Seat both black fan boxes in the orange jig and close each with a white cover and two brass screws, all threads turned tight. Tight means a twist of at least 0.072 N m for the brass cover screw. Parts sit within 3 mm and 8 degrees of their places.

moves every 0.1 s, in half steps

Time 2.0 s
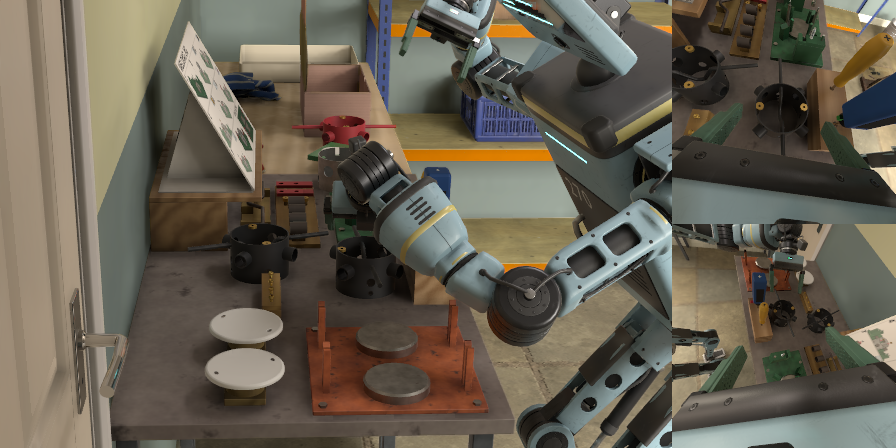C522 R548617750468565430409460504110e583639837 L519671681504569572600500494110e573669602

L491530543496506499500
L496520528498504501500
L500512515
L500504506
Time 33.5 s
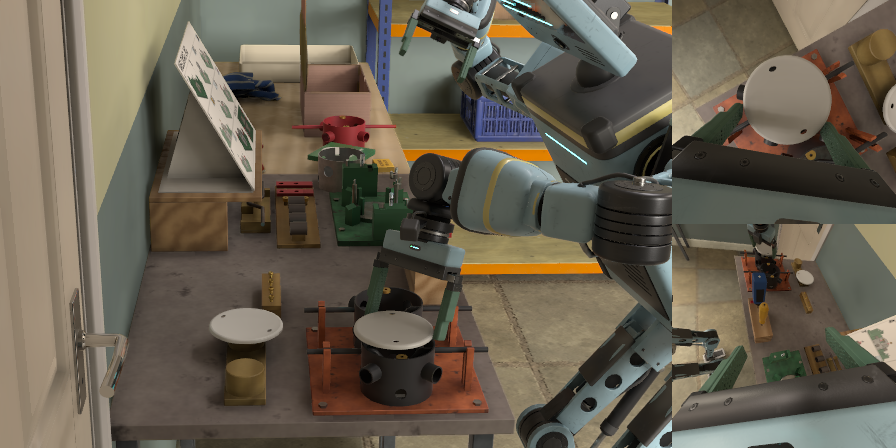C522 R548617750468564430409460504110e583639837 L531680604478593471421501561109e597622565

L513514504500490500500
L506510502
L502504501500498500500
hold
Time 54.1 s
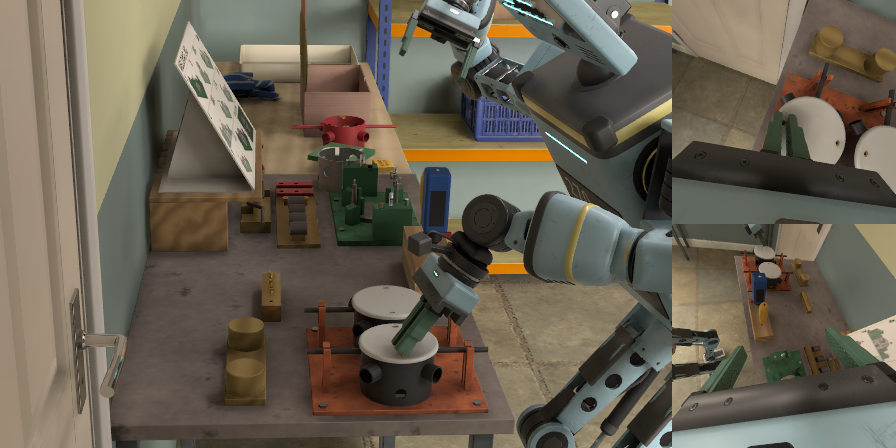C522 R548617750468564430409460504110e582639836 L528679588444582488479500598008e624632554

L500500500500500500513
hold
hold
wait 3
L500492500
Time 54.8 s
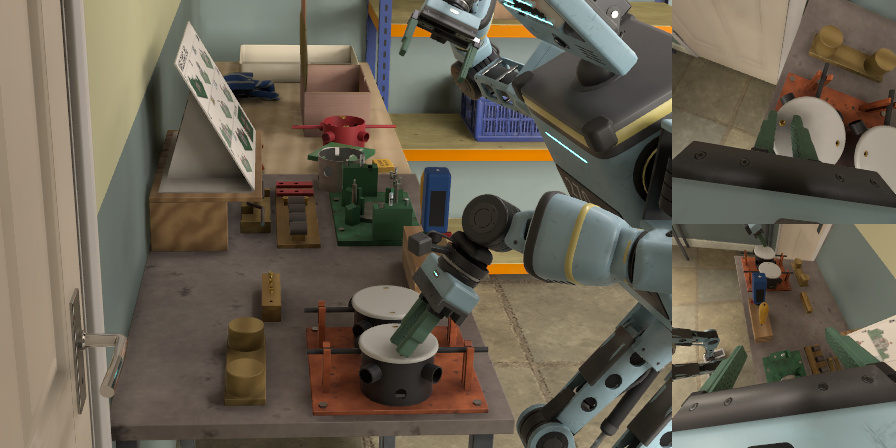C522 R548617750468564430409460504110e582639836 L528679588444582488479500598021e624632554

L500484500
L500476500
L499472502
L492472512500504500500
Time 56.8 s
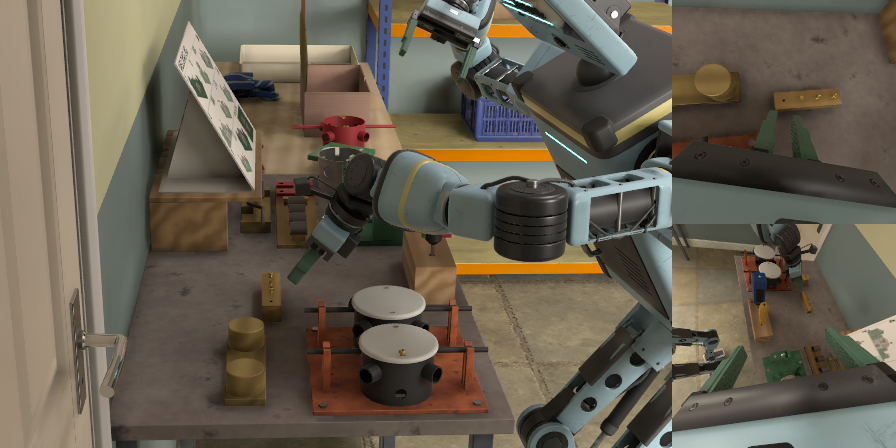C522 R548617750468565430409460504110e582639836 L489684658445582514524500597021e569632592

L482520540501506502500
L489512524499504502500
L494504513
hold
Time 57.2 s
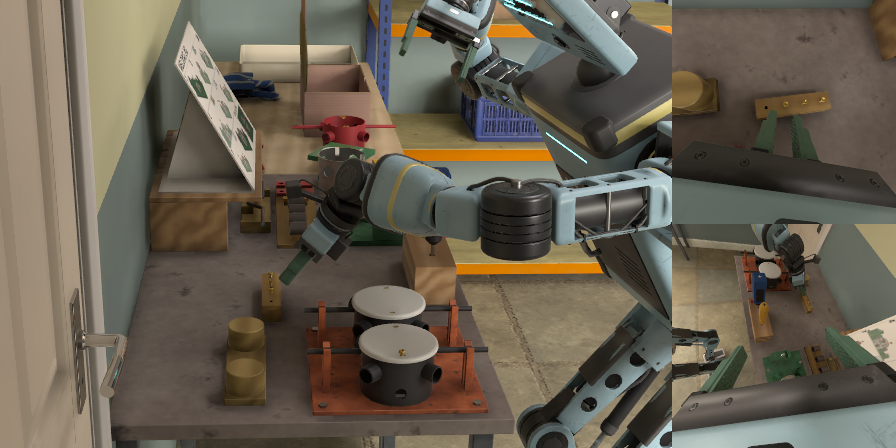C522 R548617750468565430409460504110e583639836 L486687664445582516528500596021e566634598

L500500500
hold
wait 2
L493502502
L484506506
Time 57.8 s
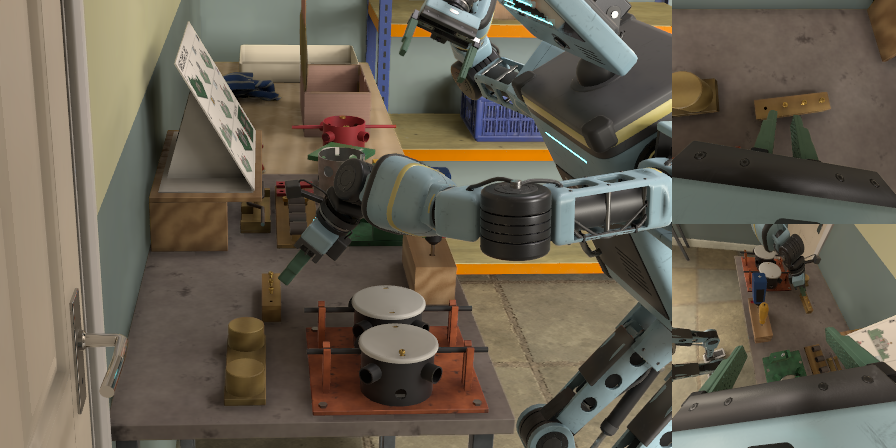C522 R548617750468564430409460504110e582639836 L485687664445582516528500596021e566634598

L475510507
L473514507
L475516507
L482518505
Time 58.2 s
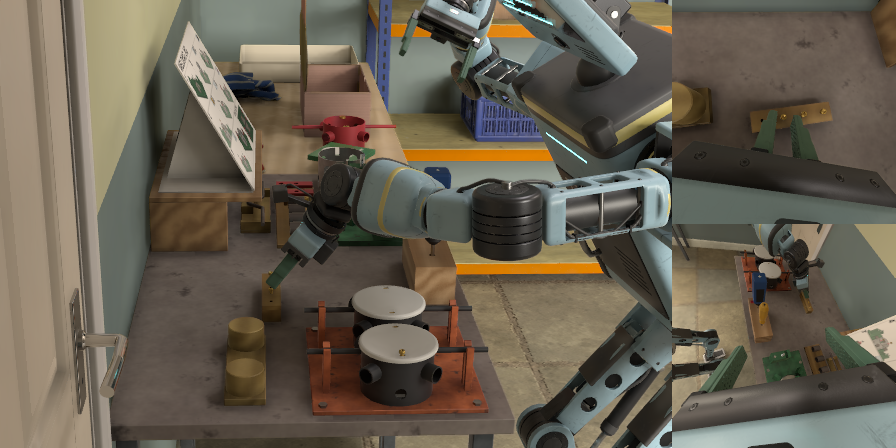C522 R548617750468565430409460504110e582639836 L480690666445582516528500596021e564637603

L489516503
L494512500
hold
hold
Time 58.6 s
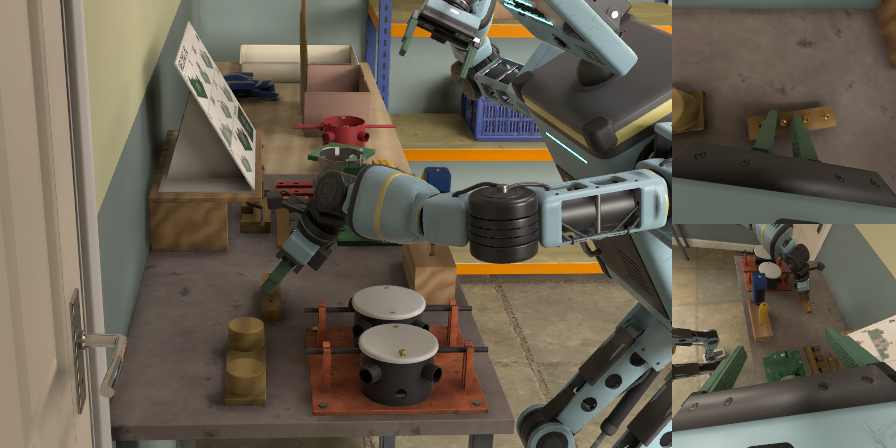C522 R548617750468565430409460504110e583639836 L478693666445582516528500596021e563638604

L499500502500500500479
hold
hold
hold
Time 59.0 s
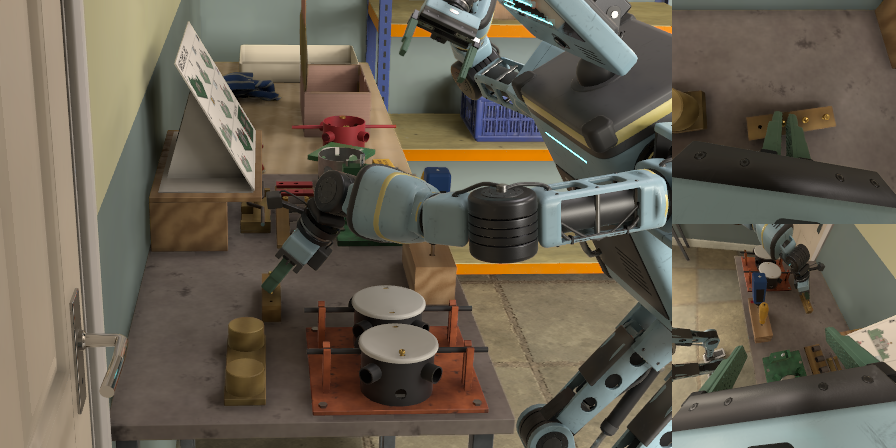C522 R548617750468564430409460504110e582639836 L478693666445582516528500596008e563638605

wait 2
L500494500
L500486500
L500476500
L502470499
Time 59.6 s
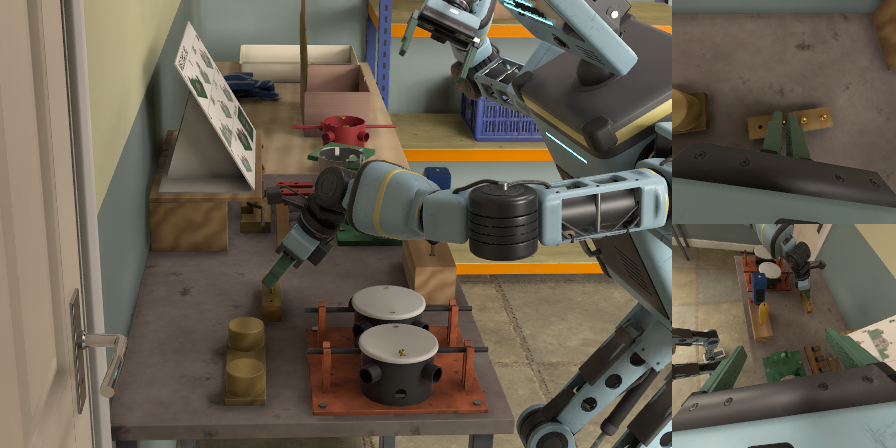C522 R548617750468564430409460504110e582639836 L478690666445582516528500596008e563637604

L510466488500498500500
L519466477500494500500
L534464456500490500500
L549460441501488498500e533470439
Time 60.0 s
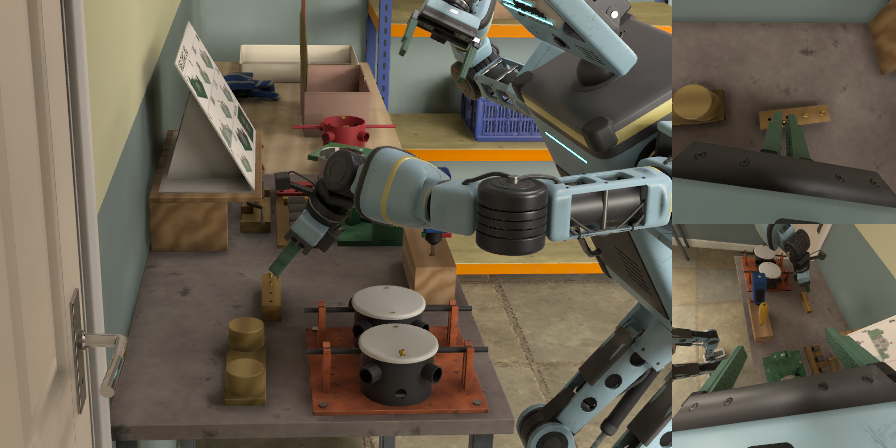C522 R548617750468564430409460504110e582639836 L482682661444582513524500597008e566633598

L558464432501488498500e544470428
L561468428500490500500e548478429
L563474429500490500500e554480431
L563474429501488498500
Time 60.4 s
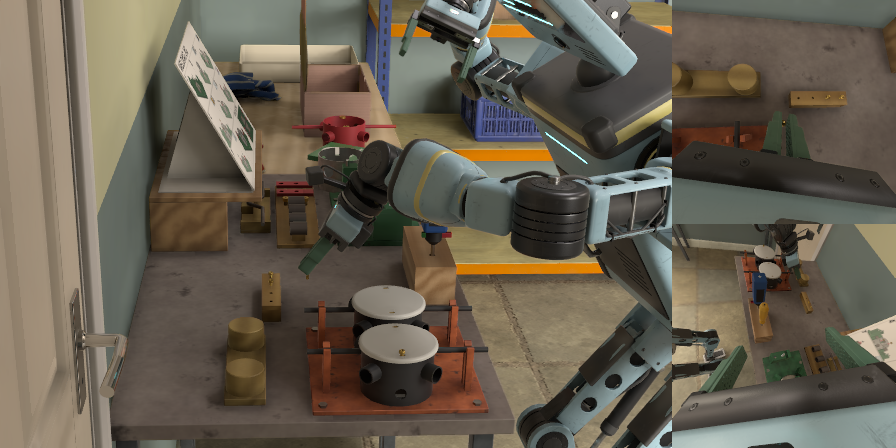C522 R548617750469564430409460504110e582640836 L495675646443582509515500599008e577627582

L563476429501488498500
L565482430501488498500
L567484430500488500500
L571488431500488500500
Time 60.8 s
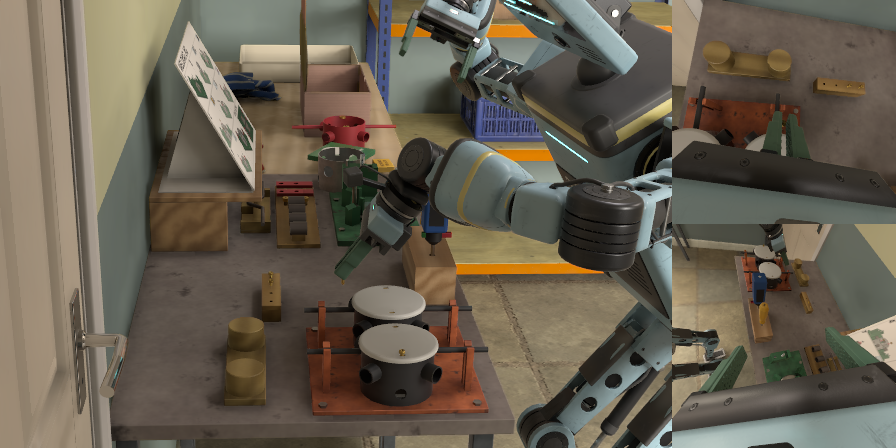C522 R548617750469564430409460504110e582640836 L509671631442582504506499600008e590626569

L572496432500488500500e575498451
L571502436498488499500e578500454
L567510443499490498500e572504463
L558514451501490498500
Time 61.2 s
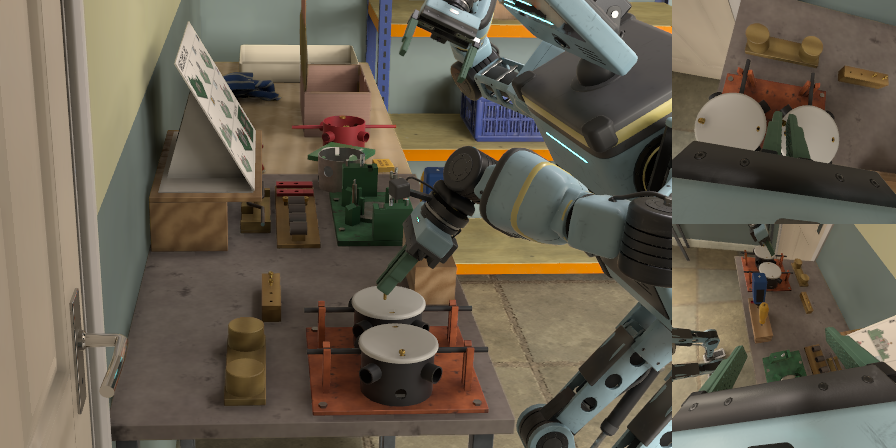C522 R548617750468564430409460504110e582640836 L525671617442582499498500600008e607626560

L547518462501492498500
L535516473500494500500
L519510485
L509506492
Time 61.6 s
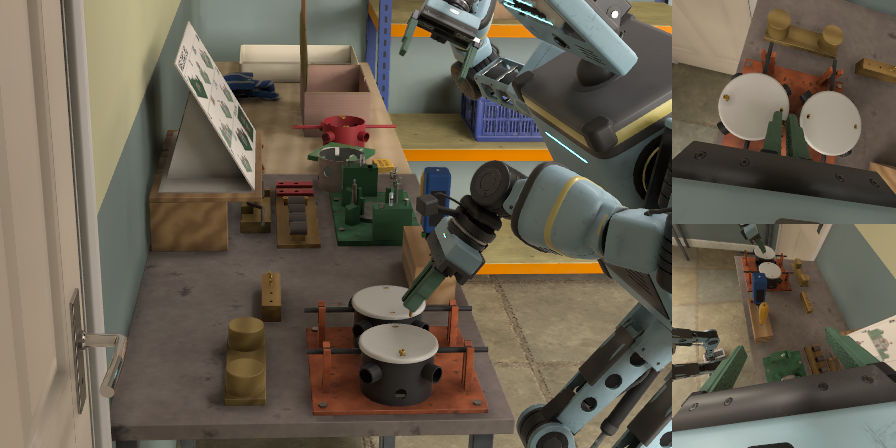C522 R548617750468564430409460504110e582639836 L533674611442582496493500600008e617629556

hold
hold
L500500500
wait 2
L492502498
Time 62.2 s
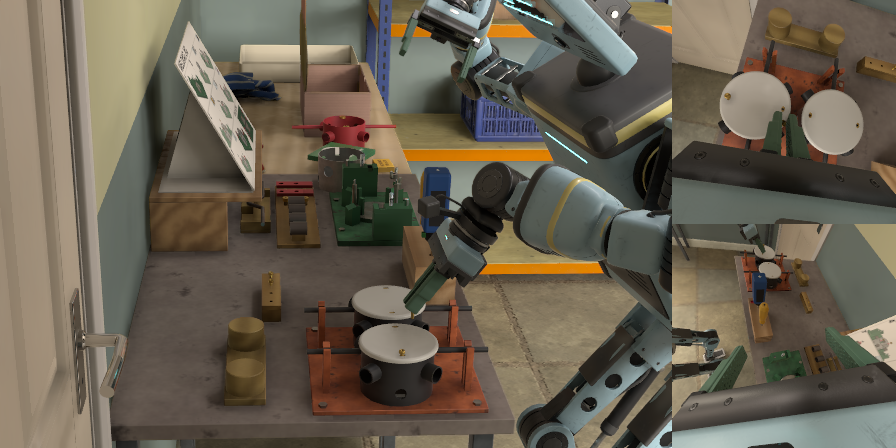C522 R548617750468564430409460504110e582639836 L533674610442582496493500600008e617629556

L484504497
L480504498
L478506498
L480506498
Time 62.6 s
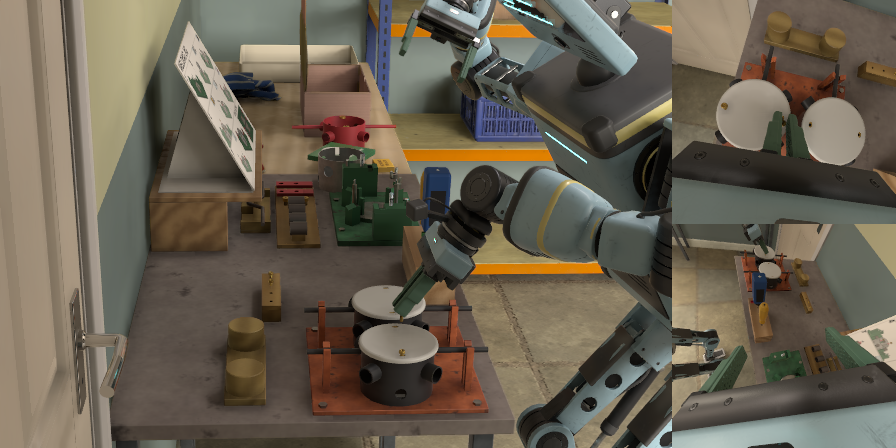C522 R548617750468564430409460504110e582639836 L528675610443582497493500600008e614629557

L486506498
L492506500
L498506501
L500508500
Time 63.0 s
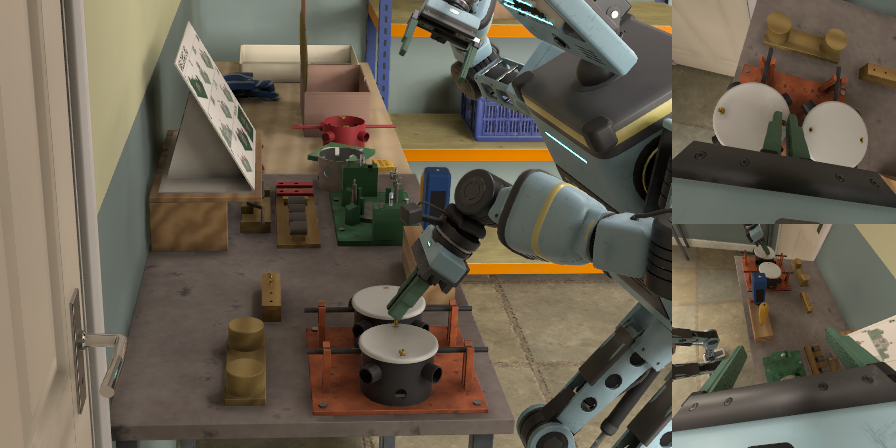C522 R548617750468565430409460504110e582639836 L527677610442582497493500600008e613630557

L500510500
L500512500
L500512500
hold
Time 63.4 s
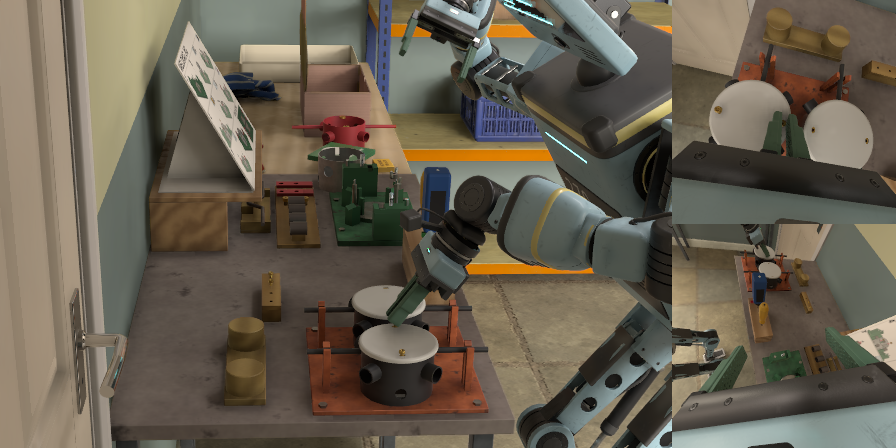C522 R548617750468565430409460504110e582639836 L527679610442582496493500600008e613631557

hold
hold
L500500500500500500513
hold
hold
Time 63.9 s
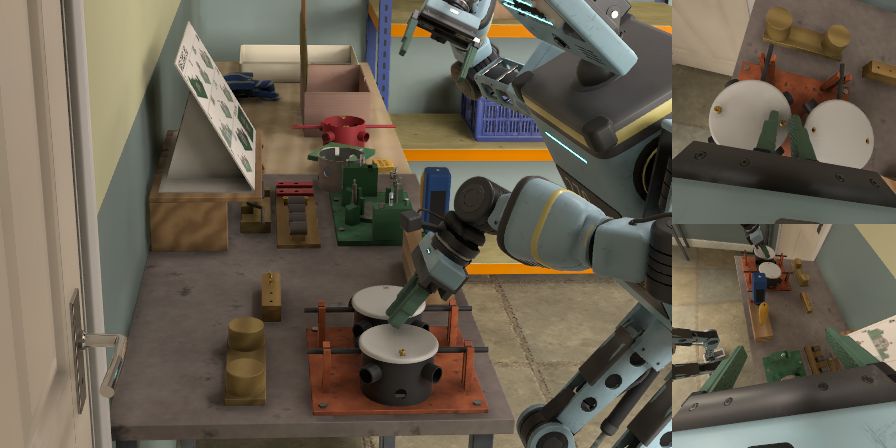C522 R548617750468564430409460504110e582639836 L527679610442582496493500600021e613631557

hold
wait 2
L500492500
L500484500
L500476500
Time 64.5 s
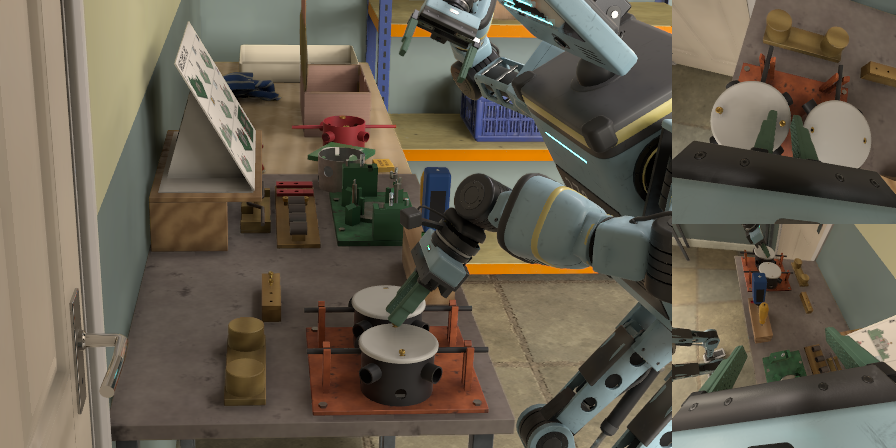C522 R548617750468564430409460504110e582639836 L527678610442582497493500600021e613630557

L499472502
L493474510500504500500e488482507
L480482525501508498500
L462492549500514500500
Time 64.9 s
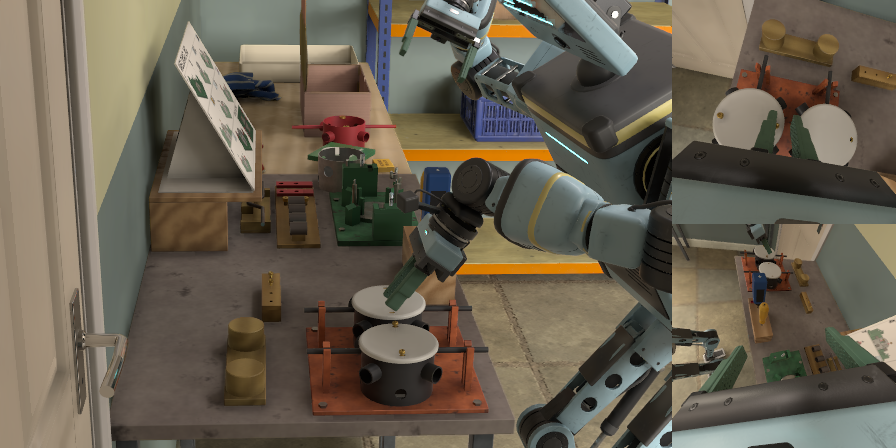C522 R548617750468564430409460504110e582639836 L525672612443582498496500600021e610627558

L445500571500518500500
L438508584500518500500
L436514588500518500500e416496552
L438520588500518500500
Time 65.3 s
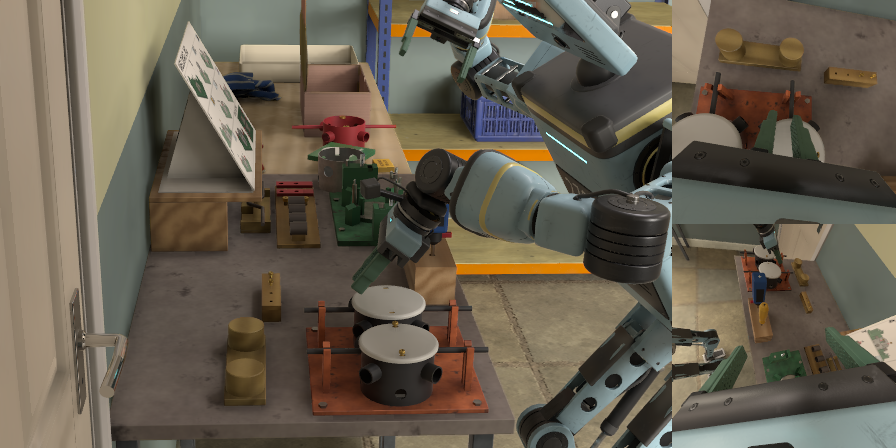C522 R548617750468565430409460504110e582639836 L512674629443582506510500600021e593627567

L439522586500516500500
L443526587500516500500
L443526587500516500500e434510566
L445528586499514502500e440514568
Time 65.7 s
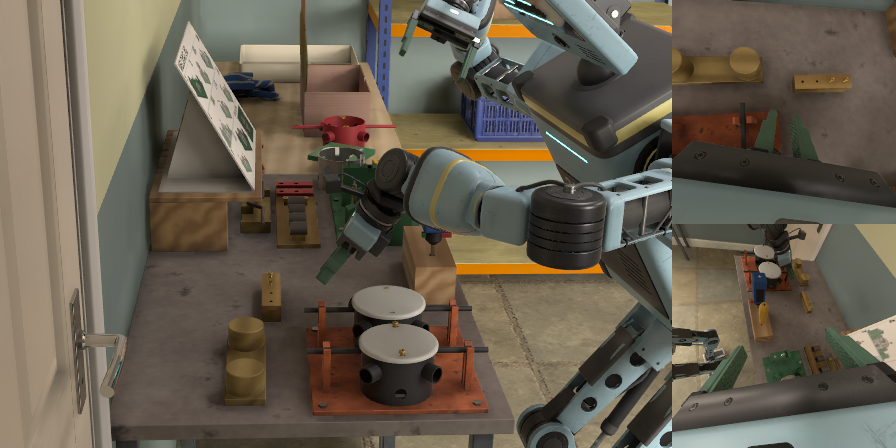C522 R548617750468565431409460504110e582639836 L499679648445583513522500598021e578629581

L446528584499514502500e446518569
L451528579502514501500e452518569
L458526571502512501500
L467520555499508502500
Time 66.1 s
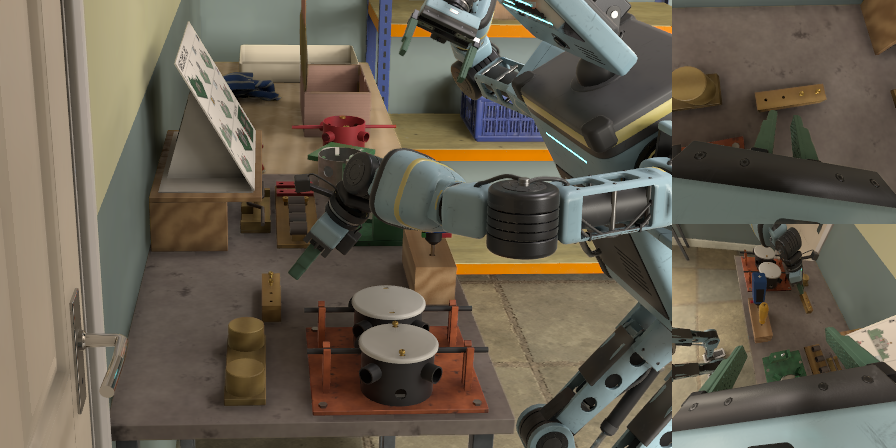C522 R548617750468565430409460504110e583639836 L489685665446582518531499595021e567633596

L475514541499506502500
L487508523
L495504511500502500500
L497500503
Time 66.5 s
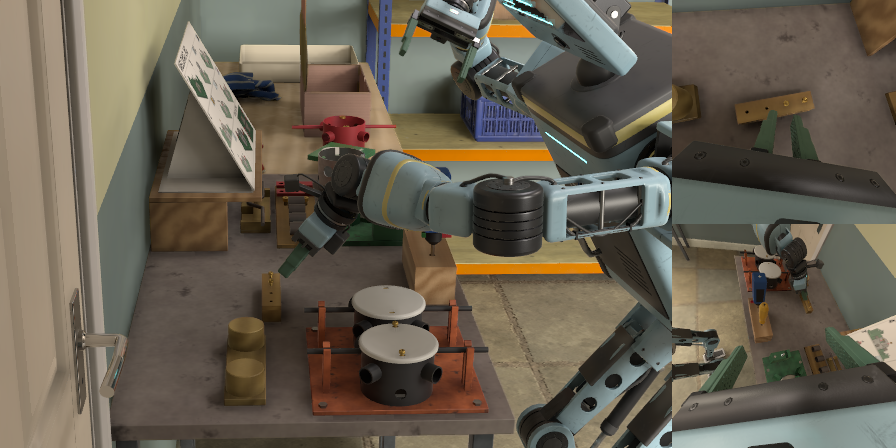C522 R548617750468565430409460504110e582639836 L485687671446582519534500594021e564635602

hold
L500500500
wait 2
L493502504
L483506508
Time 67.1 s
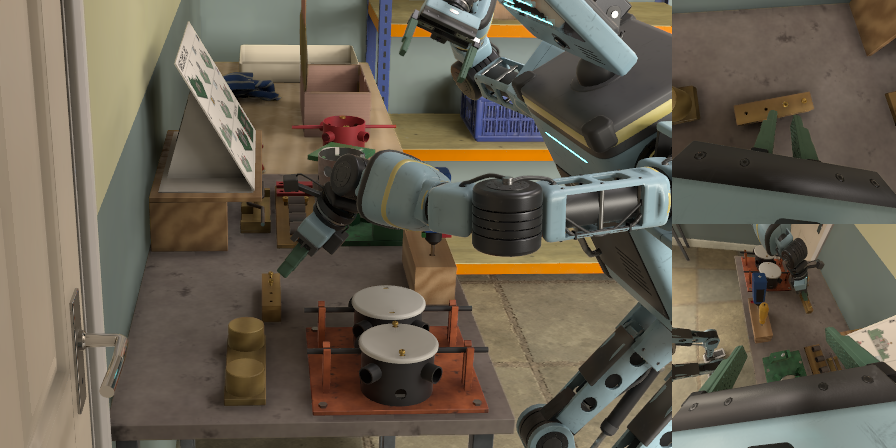C522 R548617750468564430409460504110e582639836 L484687671446582520534500594021e564635603

L476510510
L472512509
L476516510
L481518507
